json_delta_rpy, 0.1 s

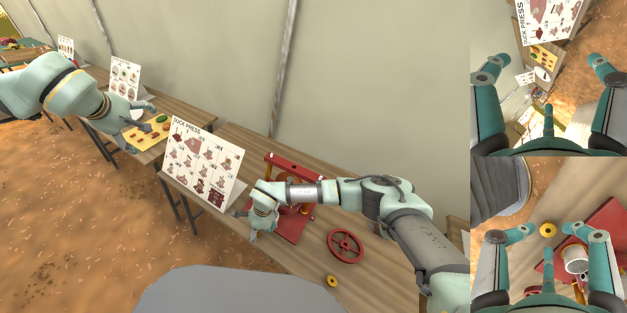R 429 -47 43, 0 0 -100, 91 -41 0, 50, tips 0 -33 147, 29 16 146, -28 16 147. L 509 343 442, 64 18 -74, -71 -22 -67, 130, tips 0 74 147, 63 -36 147, -63 -36 147. Base. Head 6 44. Camera 108 10 736, 72 7 -70, 10 -100 0

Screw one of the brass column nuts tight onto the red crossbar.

{"right": {"position": {"x": 0.1, "y": 0.0, "z": -4.4}}}
